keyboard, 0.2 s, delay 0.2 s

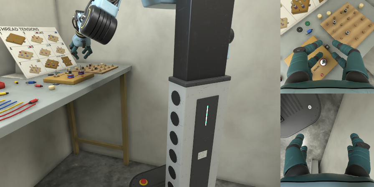R 356 548 1037, -8 98 20, 1 -20 98, 112, tips 19 -66 131, 19 66 131, -19 66 131, -19 -66 131. L -319 116 1024, -31 77 56, 88 1 48, 23, tips 19 19 131, 19 -19 131, -19 -19 131, -19 20 131. Base. Camera 1076, 0 31 95, 100 1 0

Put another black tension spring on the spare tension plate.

L> d11 f14 w43 e3
